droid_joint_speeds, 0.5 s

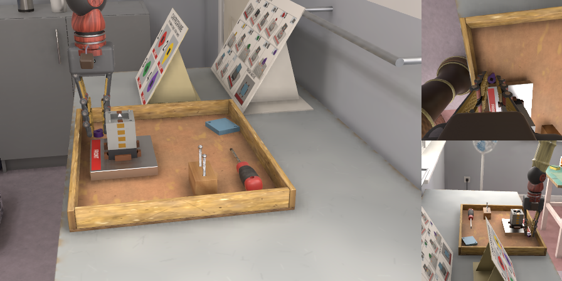R joints -36 30 38 96 0 15 -59, 430 287 50, 0 0 -100, 100 8 0, 20. Torso joints 352. Base. Camera 616 -842 494, 5 92 -40, 100 -5 0

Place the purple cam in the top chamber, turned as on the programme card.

[0.19, -0.30, -0.11, 0.16, 0.02, 0.26, 1.19, 0.92, 0.000, 0.000, 0.000, 0.000]
